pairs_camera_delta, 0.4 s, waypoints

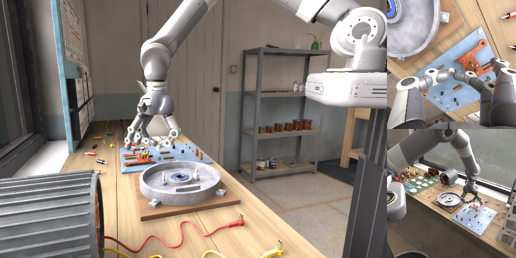R -115 53 773, -1 97 23, -93 -9 35, 6, tips 0 -17 158, 30 95 176, 0 13 160, -30 98 175. Base. Camera 286, 0 -98 -22

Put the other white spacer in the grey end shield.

position x=+24 y=+21 z=-111 rotation rx=-0.4 ry=-5.9 rz=-2.0 grip=-6 thumb thumb_x=+0 thumb_y=+5 thumb_z=-2 index index_x=+0 index_y=-1 index_z=+0 middle middle_x=+0 middle_y=-6 middle_z=-4 ring ring_x=+0 ring_y=-3 ring_z=+1
